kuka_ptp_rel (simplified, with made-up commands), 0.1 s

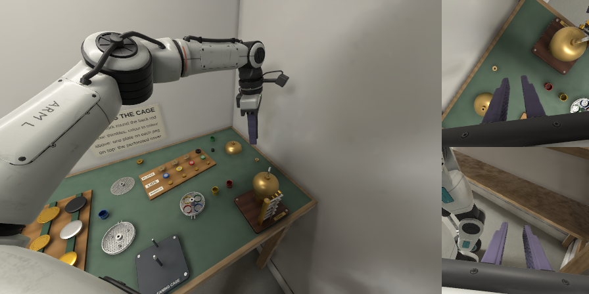R joints -12 59 -43 95 -44 41 -124, 244 -161 702, 13 88 -46, 99 -14 0, 30. L joints 109 9 -117 47 128 -81 126, 610 83 1030, 1 -17 -99, -100 -8 1, 23. Torso joints 381. Base. Camera 150 31 1361, 72 28 -64, 36 -93 0

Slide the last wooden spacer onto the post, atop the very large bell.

R: PTP_REL {A1 -0.01, A2 0.02, A3 -0.02, A4 0.07, A5 -0.04, A6 -0.08, A7 0.03}
L: PTP_REL {A1 -2.75, A2 -0.81, A3 -0.11, A4 -2.27, A5 -0.38, A6 4.37, A7 5.90}
